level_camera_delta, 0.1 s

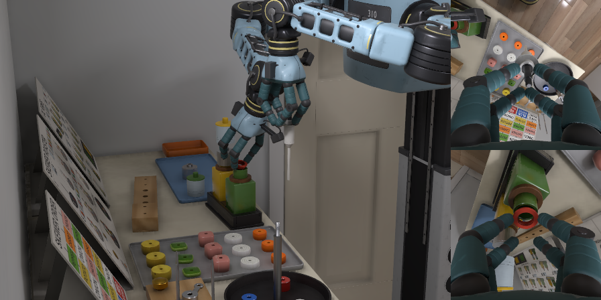R 14 540 1665, -34 90 27, -63 0 -78, 29, tips 18 -23 131, 19 23 131, -19 19 130, -19 -18 130. L 110 399 1476, 0 100 0, 72 0 -69, 16, tips 18 17 131, 19 -15 130, -19 -8 128, -19 6 128. Base. Camera 1521, -1 30 95, 100 2 0

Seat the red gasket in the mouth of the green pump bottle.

R502504498500500500485t500502500i500496499m500500500r500500500 L500500500500500500485t500495498i500508498m500502499r500499500
